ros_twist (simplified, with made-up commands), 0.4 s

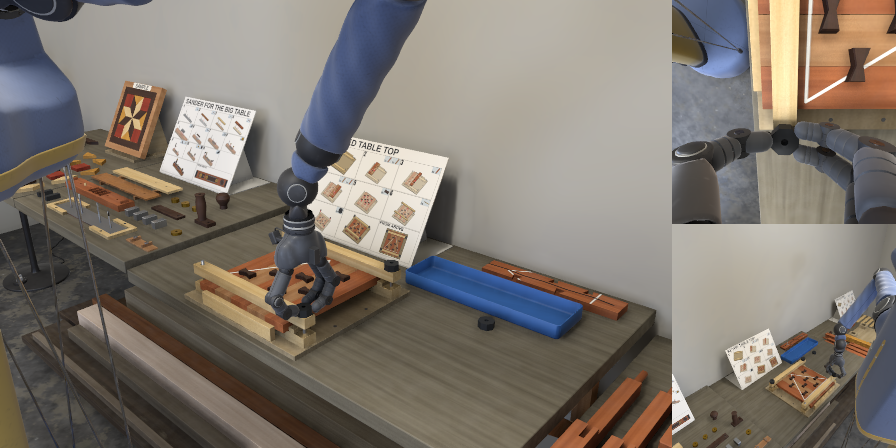R 259 -554 87, 1 0 -100, 88 -48 0, 24, tips 0 -25 157, 15 21 160, -15 22 160. Base. Camera -776 -993 724, 88 31 -37, 32 -95 -2

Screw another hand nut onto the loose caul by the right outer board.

twist: {linear: {x: 0.004, y: 0.002, z: -0.001}, angular: {x: 0.00, y: -0.01, z: -1.01}}
gripper: {position: 0.030}
thumb: {thumb_x: 0.000, thumb_y: -0.037, thumb_z: 0.014}
index: {index_x: 0.000, index_y: 0.039, index_z: 0.014}
middle: {middle_x: 0.000, middle_y: 0.041, middle_z: 0.017}
cmd_vel: {linear: {x: 0.000, y: 0.000}, angular: {z: 0.000}}
